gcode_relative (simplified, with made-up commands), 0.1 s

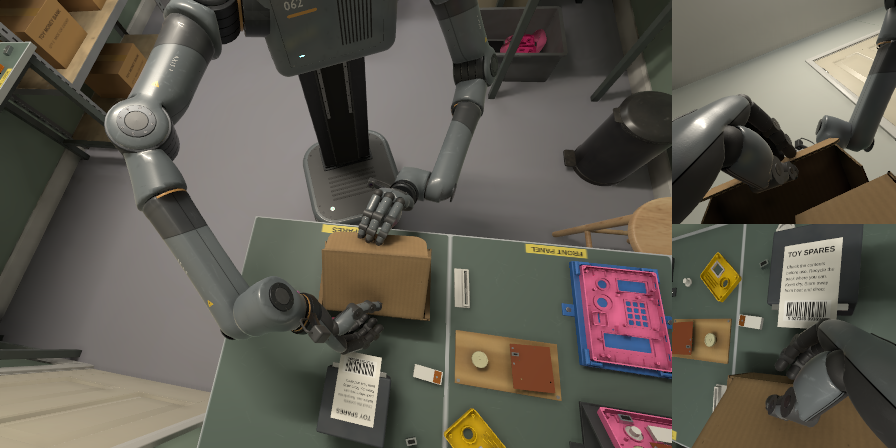R 688 -66 895, -20 87 -45, 63 -23 -74, 31, tips 17 23 123, 26 70 124, 6 71 125, -15 74 122. L 539 -40 937, 75 -66 0, 1 1 -100, 8, tips 15 -33 124, 24 -54 124, 6 -61 126, -14 -63 124. Base. Camera 743 -70 1523, -38 -4 -92, 22 97 -13

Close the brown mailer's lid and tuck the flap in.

T1 G91 G1 X-0.8 Y0.4 Z0.3 A-0.1 B-0.4 C0.0 S31.4
T1 M100 (thumb) -0.1 -1.2 0.0
T2 G91 G1 X0.4 Y-0.1 Z-2.3 A0.4 B0.7 C0.0 S6.7
T2 M100 (thumb) -0.1 1.7 0.0
T2 M100 (index) 0.0 -2.2 0.1
T2 M100 (middle) 0.0 -2.4 0.2
T2 M100 (ring) -0.2 -2.6 0.5
